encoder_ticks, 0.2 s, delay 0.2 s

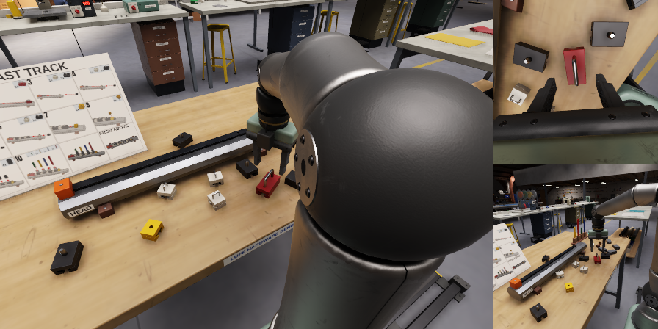R joints 22 -3 -5 112 0 71 34, 372 -167 936, 0 0 -100, -87 -49 0, 59. Torso joints 309. Base. Head -30 41. Camera 6 108 1329, 66 -37 -66, -49 -87 0
2298,2015,1997,3322,2046,2854,2438,59,309,0,0,2048,1711,2514

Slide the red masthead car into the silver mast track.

2298,2035,1994,3366,2048,2791,2432,59,309,0,0,2048,1711,2514
